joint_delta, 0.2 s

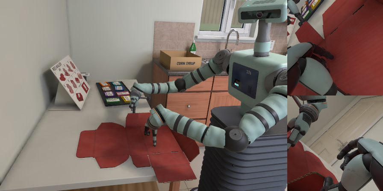R joints 46 32 -16 61 133 -71 -60, 611 -142 881, 23 62 -75, 26 70 66, 26, tips 14 13 90, 13 68 91, 5 36 63. L joints 57 23 -43 73 90 -75 -14, 545 9 811, 1 0 -100, -24 97 0, 62, tips 13 12 102, 13 -89 104, 5 -36 62. Torso joints 228. Base. Camera 748 828 1359, -18 -91 -36, -98 18 5

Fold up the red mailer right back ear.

R503498498511494509510501t500499500i500500501m500500500 L492495498490492509490485t503491501i501515503m500500500 T499 B500500500
